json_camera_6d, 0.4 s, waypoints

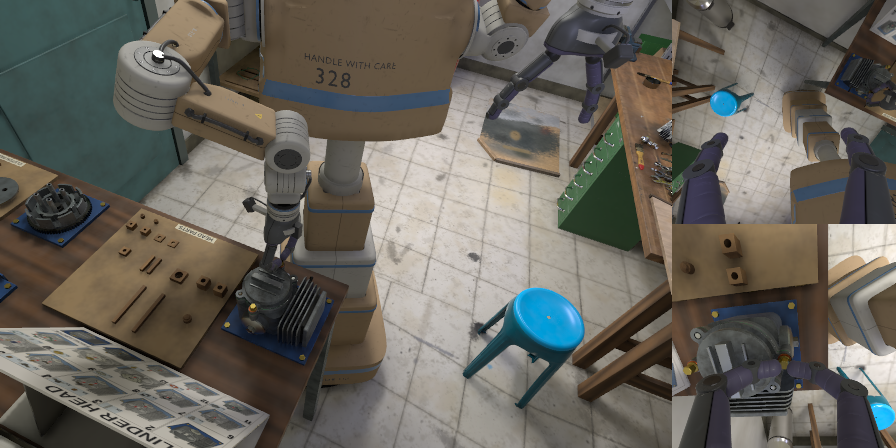R -116 80 846, -13 70 70, 50 -57 66, 5, tips 0 -11 131, 0 11 131. L 308 -167 605, -10 66 74, -99 0 -14, 126, tips 0 75 146, 0 -74 147. Base. Camera 790, 10 -66 -74
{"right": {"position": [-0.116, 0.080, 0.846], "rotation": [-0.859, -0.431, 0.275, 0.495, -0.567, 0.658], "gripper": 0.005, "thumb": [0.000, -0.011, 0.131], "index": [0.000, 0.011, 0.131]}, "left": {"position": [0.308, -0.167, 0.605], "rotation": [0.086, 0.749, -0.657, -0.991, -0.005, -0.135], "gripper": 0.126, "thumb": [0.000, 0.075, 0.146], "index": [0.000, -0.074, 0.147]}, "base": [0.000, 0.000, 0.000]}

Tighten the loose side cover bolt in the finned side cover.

{"right": {"position": [-0.117, 0.081, 0.848], "rotation": [-0.168, -0.710, 0.684, 0.978, -0.034, 0.206], "gripper": 0.000, "thumb": [0.000, 0.001, 0.122], "index": [0.000, -0.008, 0.120]}, "left": {"position": [0.308, -0.167, 0.605], "rotation": [0.086, 0.750, -0.655, -0.991, -0.004, -0.134], "gripper": 0.126, "thumb": [0.000, 0.075, 0.146], "index": [0.000, -0.074, 0.147]}, "base": [0.000, 0.000, 0.000]}
